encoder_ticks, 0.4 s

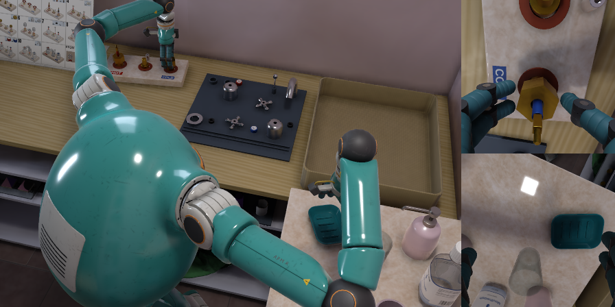R joints 10 94 42 127 -67 111 166, 303 -382 254, 0 1 -100, 50 87 0, 126, tips 0 -75 146, 12 74 147, -12 74 147. L joints 61 84 -39 69 -91 87 43, 504 561 74, 0 -1 -100, 73 68 0, 47, tips 0 32 145, 12 -31 147, -12 -32 146. Torso joints 424. Base. Camera -335 -725 1187, 46 51 -73, 75 -66 1
2164,3123,2525,3493,1284,3317,3939,126,0,-75,146,12,74,147,-12,74,147,2740,3006,1600,2833,1015,3036,2534,47,0,32,145,12,-31,147,-12,-32,146,424,0,0,2048

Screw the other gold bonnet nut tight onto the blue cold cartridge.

2164,3123,2526,3494,1284,3317,3940,126,0,-75,146,12,74,147,-12,74,147,2736,3008,1603,2836,1013,3036,3131,47,0,32,145,12,-32,146,-12,-32,146,424,0,0,2048
